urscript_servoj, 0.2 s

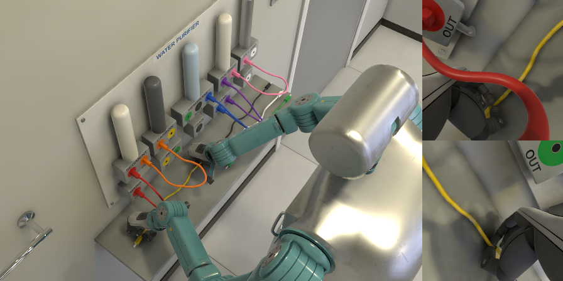R joints 50 12 -85 64 11 -64 68, 520 -115 898, 0 -27 -96, 100 2 0, 0, tips 18 37 107, 19 56 108, 6 43 74. L joints 22 12 -33 75 -15 -67 40, 501 223 899, -5 26 -96, -98 -18 1, 0, tips 18 -36 107, 19 -55 108, 6 -43 74. Torso joints 503. Base. Camera -44 585 2273, 35 -47 -81, -80 -61 0
servoj([0.8652, 0.2168, -1.4813, 1.1111, 0.1915, -1.1255, 1.1808]) # right
rq_move(255) # right
set_thumb([0.018, 0.037, 0.107]) # right
set_index([0.019, 0.056, 0.108]) # right
set_middle([0.006, 0.043, 0.074]) # right
servoj([0.3796, 0.2043, -0.5685, 1.3100, -0.2560, -1.1754, 0.7052]) # left
rq_move(255) # left
set_thumb([0.018, -0.036, 0.107]) # left
set_index([0.019, -0.055, 0.108]) # left
set_middle([0.006, -0.043, 0.074]) # left
set_torso([0.503])
set_base([0.000, 0.000, 0.0000])

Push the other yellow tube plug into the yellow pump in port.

servoj([0.8675, 0.2360, -1.4780, 1.1609, 0.1957, -1.1580, 1.1787]) # right
set_thumb([0.018, 0.033, 0.107]) # right
set_index([0.019, 0.052, 0.108]) # right
set_middle([0.006, 0.043, 0.075]) # right
servoj([0.3710, 0.2119, -0.5651, 1.3488, -0.2508, -1.2057, 0.6941]) # left
set_thumb([0.017, -0.039, 0.107]) # left
set_index([0.019, -0.050, 0.107]) # left
set_middle([0.006, -0.043, 0.075]) # left
